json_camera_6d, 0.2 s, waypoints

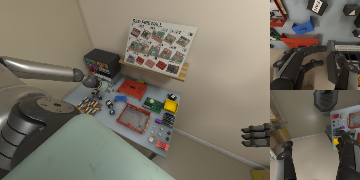R 410 174 277, 0 65 76, -83 -43 36, 126, tips 0 -75 145, 23 74 147, 0 74 147, -23 74 147. L -208 -14 810, 29 17 94, -86 -39 33, 110, tips 0 66 145, 23 18 127, 0 -62 147, -23 18 127. Base. Camera 1654, 0 -64 -76
{"right": {"position": [0.410, 0.174, 0.277], "rotation": [-0.558, 0.632, -0.538, -0.830, -0.426, 0.361], "gripper": 0.126, "thumb": [0.000, -0.075, 0.145], "index": [0.023, 0.074, 0.147], "middle": [0.000, 0.074, 0.147], "ring": [-0.023, 0.074, 0.147]}, "left": {"position": [-0.208, -0.014, 0.810], "rotation": [-0.422, 0.906, -0.030, -0.860, -0.390, 0.329], "gripper": 0.110, "thumb": [0.000, 0.066, 0.145], "index": [0.023, 0.018, 0.127], "middle": [0.000, -0.062, 0.147], "ring": [-0.023, 0.018, 0.127]}, "base": [0.000, 0.000, 0.000]}

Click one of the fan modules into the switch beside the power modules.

{"right": {"position": [0.409, 0.174, 0.277], "rotation": [-0.558, 0.634, -0.536, -0.830, -0.426, 0.360], "gripper": 0.126, "thumb": [0.000, -0.075, 0.145], "index": [0.023, 0.074, 0.147], "middle": [0.000, 0.074, 0.147], "ring": [-0.023, 0.074, 0.147]}, "left": {"position": [-0.155, -0.011, 0.817], "rotation": [-0.424, 0.905, -0.027, -0.858, -0.392, 0.332], "gripper": 0.110, "thumb": [0.000, 0.065, 0.144], "index": [0.023, 0.021, 0.121], "middle": [0.000, -0.063, 0.146], "ring": [-0.023, 0.021, 0.121]}, "base": [0.000, 0.000, 0.000]}
